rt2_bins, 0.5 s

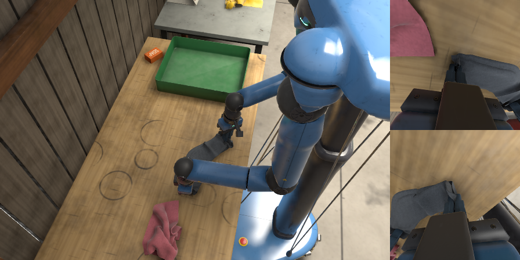R 251 -102 30, 6 5 -100, -76 -65 -8, 7. L 364 172 15, 1 -14 -99, 8 -99 14, 6. Base. Camera 208 745 1222, 13 -58 -81, -98 -21 0

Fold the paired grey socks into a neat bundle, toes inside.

0 162 155 167 123 134 155 235 128 129 131 107 126 125 255 128 128 128
